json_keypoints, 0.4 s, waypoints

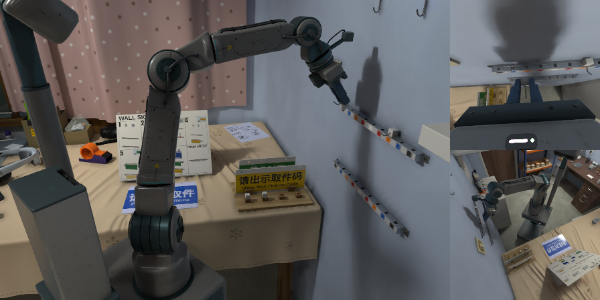R 585 -197 490, 46 -35 -82, -60 -80 0, 17. Base. Camera -275 -578 763, 64 63 -43, 69 -72 -3
{"arm": {"points": [530.3, -155.6, 588.0, 596.2, -182.5, 489.7, 573.9, -212.1, 489.8]}, "base": [0.0, 0.0, 0.000]}

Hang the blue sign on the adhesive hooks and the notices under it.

{"arm": {"points": [554.5, -178.2, 581.3, 614.8, -213.6, 483.3, 602.3, -229.3, 483.3]}}
